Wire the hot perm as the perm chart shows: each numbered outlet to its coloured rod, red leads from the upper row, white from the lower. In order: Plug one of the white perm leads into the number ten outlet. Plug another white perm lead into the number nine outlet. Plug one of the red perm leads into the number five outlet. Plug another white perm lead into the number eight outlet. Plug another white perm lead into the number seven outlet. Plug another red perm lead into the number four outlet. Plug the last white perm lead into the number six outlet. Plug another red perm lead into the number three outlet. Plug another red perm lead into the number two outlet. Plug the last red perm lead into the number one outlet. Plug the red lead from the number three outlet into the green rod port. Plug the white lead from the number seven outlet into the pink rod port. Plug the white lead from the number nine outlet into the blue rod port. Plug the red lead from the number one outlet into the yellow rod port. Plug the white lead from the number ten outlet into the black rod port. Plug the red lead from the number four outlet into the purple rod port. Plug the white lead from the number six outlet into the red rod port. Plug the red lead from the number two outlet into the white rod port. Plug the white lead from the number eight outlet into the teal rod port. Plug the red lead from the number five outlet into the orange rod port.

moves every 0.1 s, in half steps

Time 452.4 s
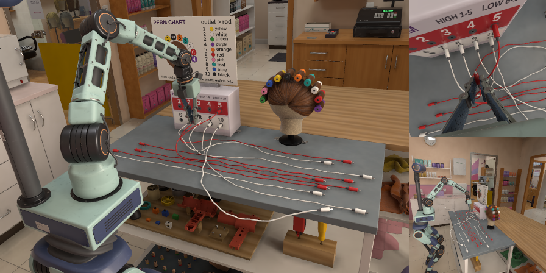C526 R479643597508598516590500456012e418536529

hold
hold
R500500500
hold
hold
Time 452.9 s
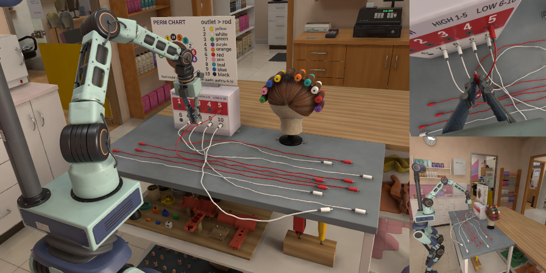C526 R479643597508598516589500455012e419536529

hold
hold
R514494516
R529488532
R536488543
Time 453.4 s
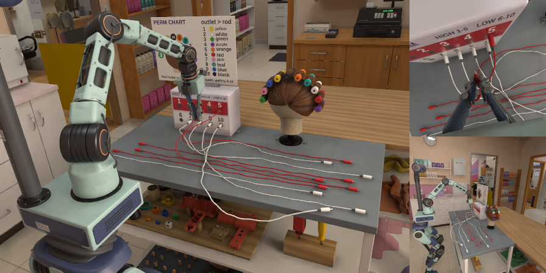C526 R483641601508598516589500455012e421538531

R535490548
R529494545
R525498540
R518498534
R514500526
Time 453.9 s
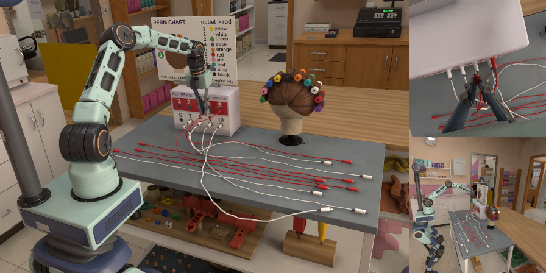C526 R490640612508598516590500455012e428548538

R511500521
R510500517
R509500515
R507500514
R506500516502502501500
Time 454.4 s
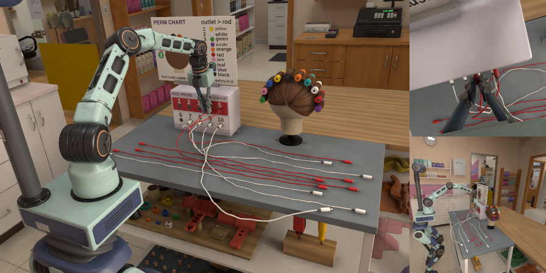C526 R493640616508598516589500455012e431552541

R508498517504502499500
R509498519505500497500
R511498521
hold
R507498512
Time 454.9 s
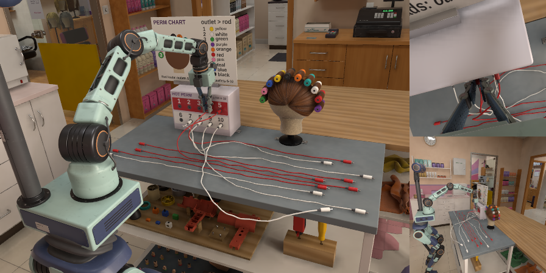C526 R493640618508598516589500455012e432555542

hold
hold
R504500507502500499500
R501500502500500500510
hold
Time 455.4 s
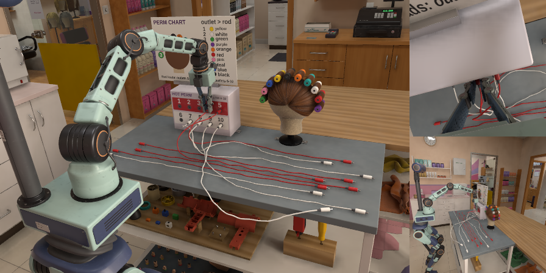C526 R494640618508598516589500455017e432554542

hold
hold
hold
hold
R494472490500498500500e486484492
R484446481500494500500
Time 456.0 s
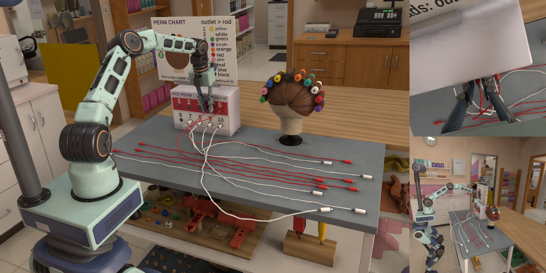C526 R493638618508598516590500455022e431553541

R462438471500482500500
R441450464500470500500
R421470463500464500500
R408490463498462499500
R405506469498462499500
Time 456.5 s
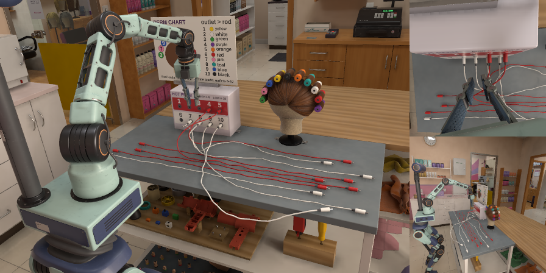C526 R476627608504598518598500481022e421537529

R404512473498462499500
R408516474498464499500
R407520476498464501500
R407522476498462501500
R407524476499462502500e475484477
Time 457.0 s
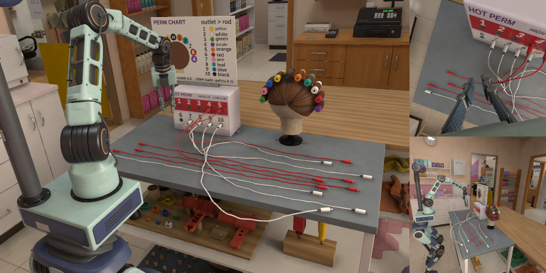C526 R453631602498598518599499513022e413528519

R407526477499464502500
R407528477500464500500
R407530477498462499500
R407532477498462501500
R410532480499464502500
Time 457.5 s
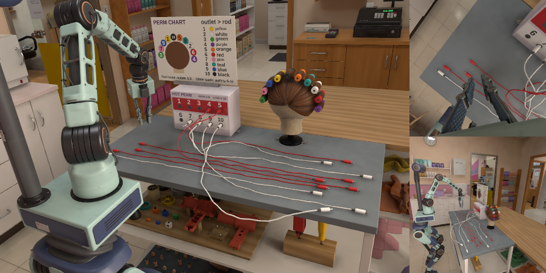C526 R425640595492598515587499550022e407525514

R409534478499464502500
R409534478500464500500
R412538481500464500500
R414542481499464502500
R418544482499464502500
